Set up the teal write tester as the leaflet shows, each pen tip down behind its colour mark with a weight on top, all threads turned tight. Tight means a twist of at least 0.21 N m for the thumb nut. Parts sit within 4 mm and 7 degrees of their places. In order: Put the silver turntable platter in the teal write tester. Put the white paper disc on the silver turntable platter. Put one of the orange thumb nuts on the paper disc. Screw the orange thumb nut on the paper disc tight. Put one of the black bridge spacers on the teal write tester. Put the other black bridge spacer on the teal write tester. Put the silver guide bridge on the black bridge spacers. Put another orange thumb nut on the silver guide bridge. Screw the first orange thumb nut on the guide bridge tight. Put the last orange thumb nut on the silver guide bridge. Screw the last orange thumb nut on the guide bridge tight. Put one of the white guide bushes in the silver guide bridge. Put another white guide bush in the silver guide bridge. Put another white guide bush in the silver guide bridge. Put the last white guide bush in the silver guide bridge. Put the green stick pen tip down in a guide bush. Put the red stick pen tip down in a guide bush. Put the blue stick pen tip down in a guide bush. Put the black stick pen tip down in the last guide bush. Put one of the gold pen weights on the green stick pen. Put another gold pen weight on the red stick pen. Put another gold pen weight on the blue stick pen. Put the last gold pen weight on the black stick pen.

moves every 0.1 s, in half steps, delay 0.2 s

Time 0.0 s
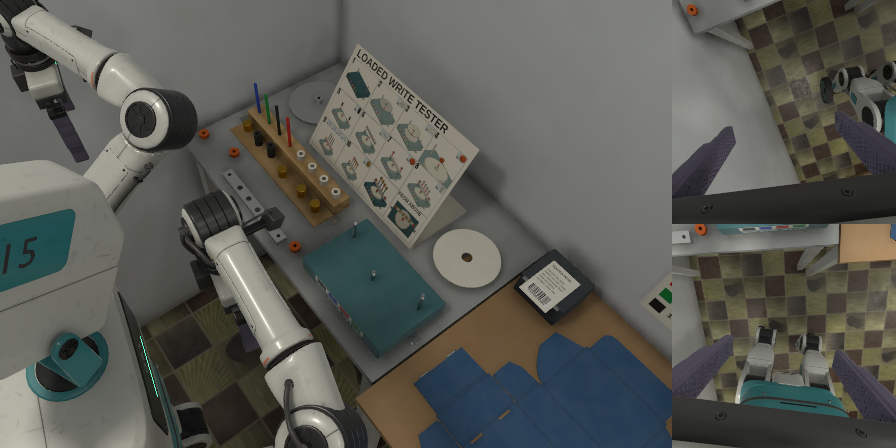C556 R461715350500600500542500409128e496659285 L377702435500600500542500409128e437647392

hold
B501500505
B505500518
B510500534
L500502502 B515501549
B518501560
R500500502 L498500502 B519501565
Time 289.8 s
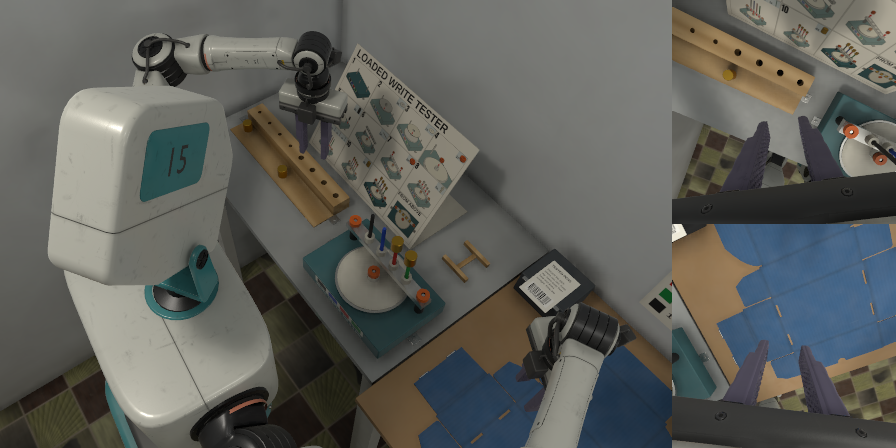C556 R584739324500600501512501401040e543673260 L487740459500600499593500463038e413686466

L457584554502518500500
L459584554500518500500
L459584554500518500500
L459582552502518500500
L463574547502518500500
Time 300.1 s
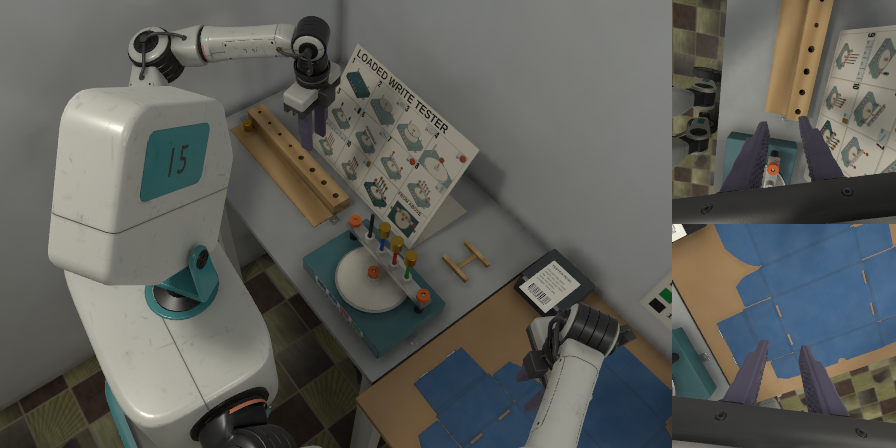C556 R584739324500600501512501401040e543673260 L486731464500600500551500586038e411681465

L441514577502462500500
L444526573500462500500
L449538570500462500500
L452550565502462502500
L453560563502464502500
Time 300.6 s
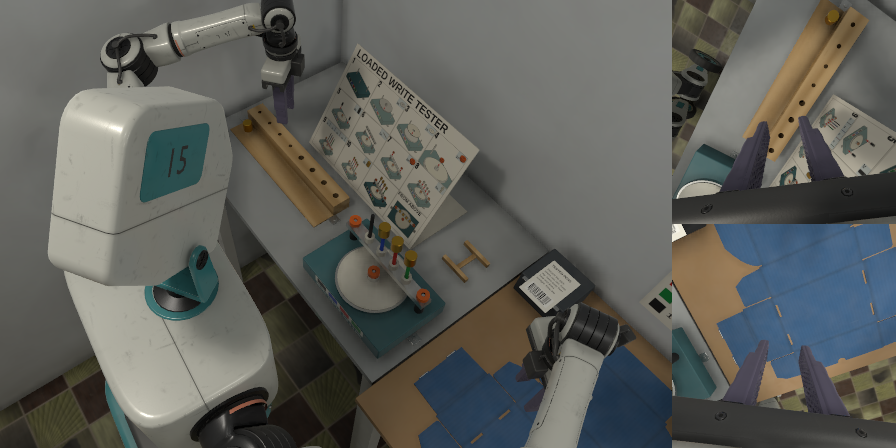C556 R584739324500600501512501401040e543673260 L470735485500600500517500598038e399686465

L455566562502464500500
L456568560502462500500
L456568560500462500500
L456568560500462498500
L456568560502462498500
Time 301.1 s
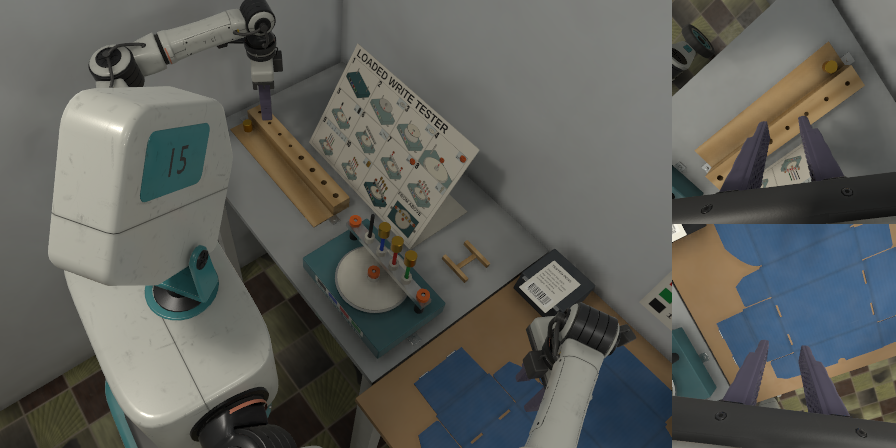C556 R584739324500600501512501401040e543673260 L458752502499600500481500598038e393692465

L456568560502464500500e500508500
L456566558502464500500
L461560555502466500500
L470544540500476500500
L482526525500486500500
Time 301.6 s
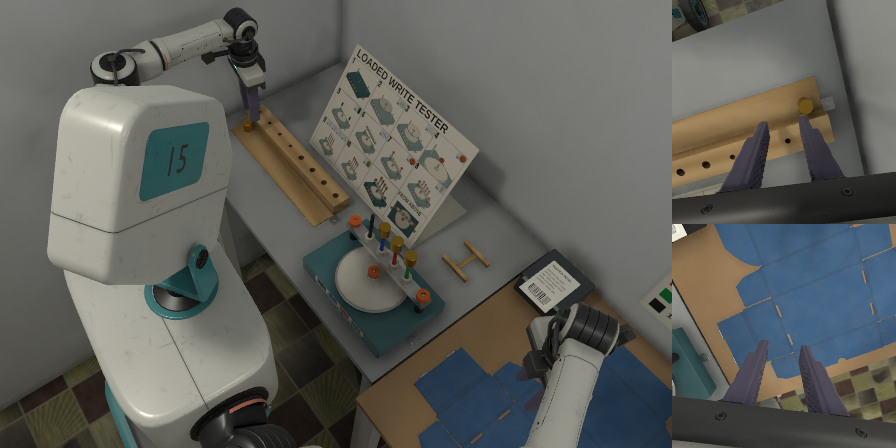C556 R584739324500600501512501401040e543672260 L445771518499600500448500586038e394695465

L491512510502492500500
L497504503502498500500
hold
hold
L502506500
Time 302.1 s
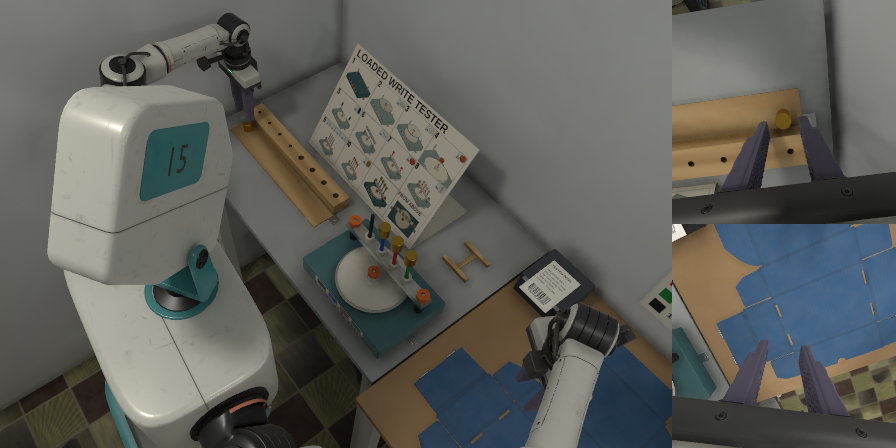C556 R584739324500600501512501401040e543672260 L442776523499600500440500580038e395696465

L502514498500500498500
L502528498
L502536498
L502538498
L502532500
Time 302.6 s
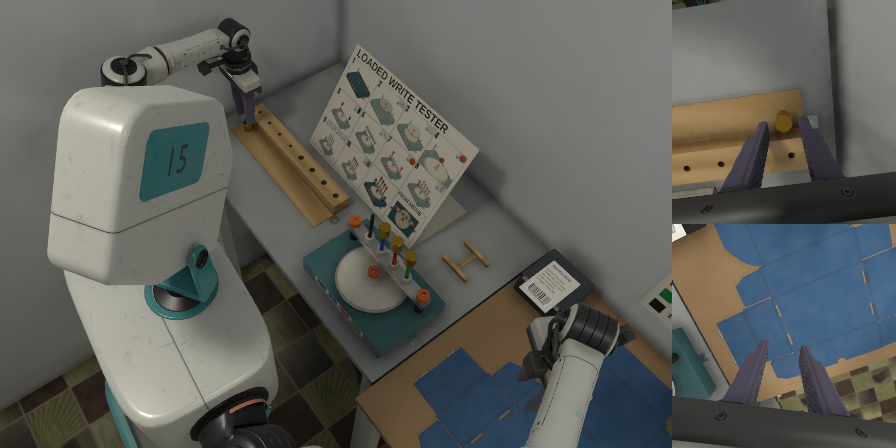C556 R584739324500600501512501401040e543672260 L442782522500600500440500580038e396698466

L502522500
L500514500
hold
L500502500
L500500500500500500462
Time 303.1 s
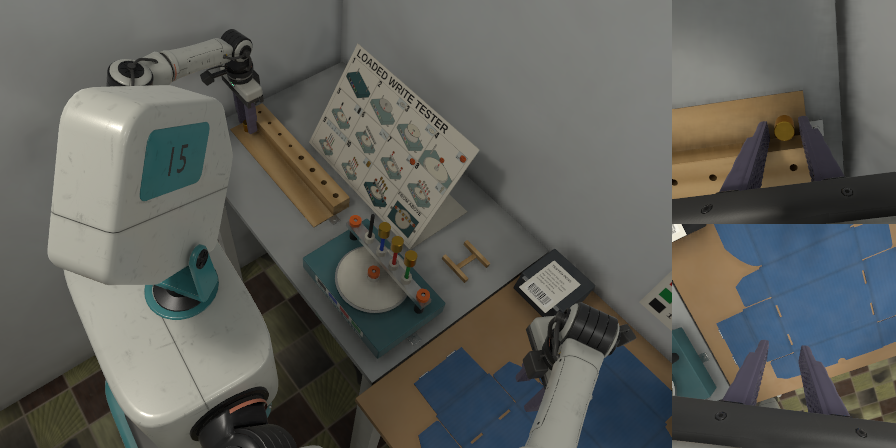C556 R584739324500600501512501401040e543672260 L442787522500600500440500580038e397700466

hold
hold
hold
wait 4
L500490500500500500505
L501476496
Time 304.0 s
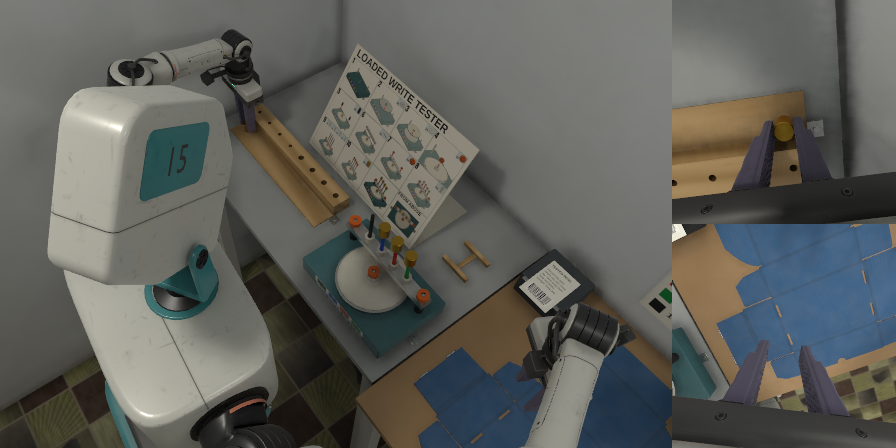C556 R584739324500600501512501401040e543672260 L442787522500600500440500580024e397700466

L506460475500506498500
L512452447500512500500
L519454424500518500500
L527458410500522500500
L536460406498524500500
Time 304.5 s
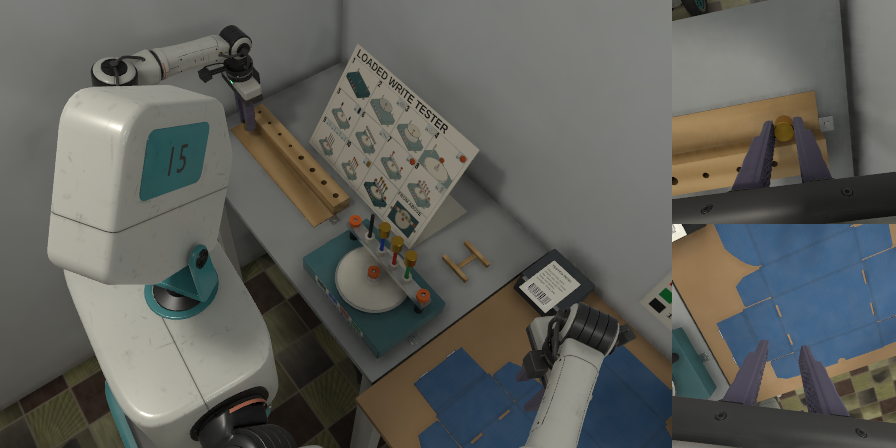C556 R584739324500600501512501401040e543672260 L445777512500600501447499585024e388697464

L545456410498524500500
L554454416498522502500
Re500502500 L559452419498522502500e525482508
L563452422498524500500
L562450424498524500500
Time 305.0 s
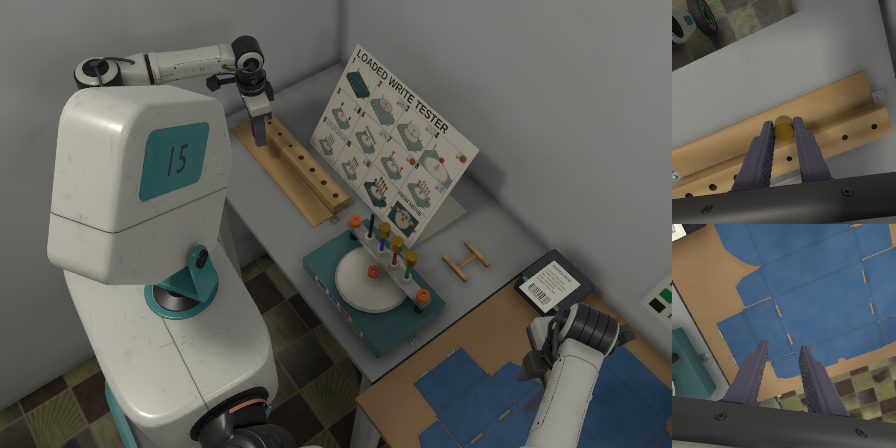C556 R584739324500600501512501401040e543673260 L458765488500600501467499594024e387695463

L562452424498524502500
L562452424498524500500
L562450424498522500500
L562450424500522500500e563468504
L562452424500522500500e566464501
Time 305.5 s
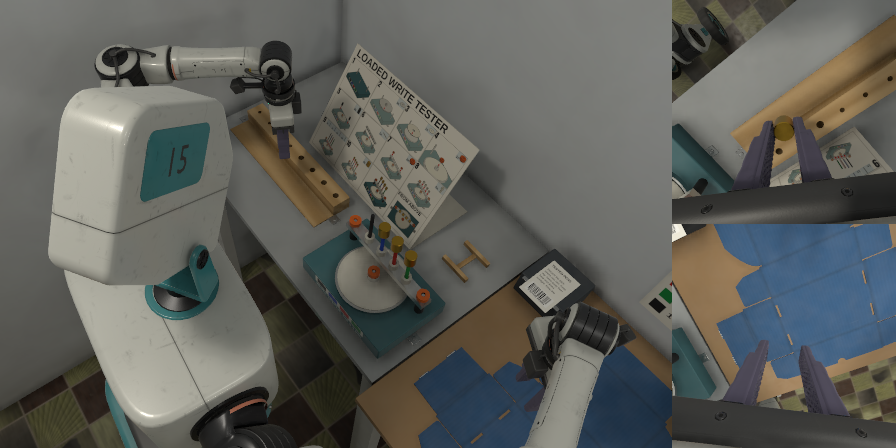C556 R584739324500600500512500401040e543673260 L475752468500600500489500599024e400689466

L561452424498524500500
L562450426498524500500
L562452426500522500500
L562452424500522500500
L564454424498524498500
